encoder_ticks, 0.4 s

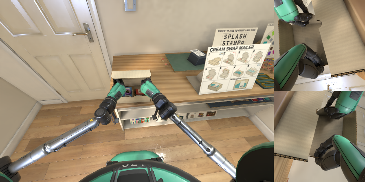R joints 0 29 -30 122 -33 -24 -17, 511 -104 912, 93 -27 -25, 32 92 22, 0, tips 13 36 124, 23 47 124, 6 54 125, -10 43 56, -22 42 51. L joints 20 42 -55 121 -47 -46 12, 508 91 908, 90 35 -25, -40 89 -22, 0, tips 14 -37 124, 20 -50 125, 4 -55 125, -12 -58 121, -28 -57 109. Torso joints 263. Base. Head -4 45. Camera 125 -5 1311, 63 -5 -78, -7 -100 1
2047,2383,1712,3438,1673,1776,1857,0,13,36,124,23,47,124,6,54,125,-10,43,56,-22,42,51,2278,2522,1422,3425,1508,1527,2181,0,14,-37,124,20,-50,125,4,-55,125,-12,-58,121,-28,-57,109,263,0,0,2048,2003,2559

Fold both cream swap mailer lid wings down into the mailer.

2024,2360,1732,3424,1628,1813,1867,0,20,54,118,21,41,120,5,43,120,-10,43,56,-22,42,51,2265,2524,1422,3413,1458,1544,2210,0,19,-53,118,20,-45,122,4,-48,121,-12,-58,121,-28,-54,108,263,0,0,2048,2003,2559
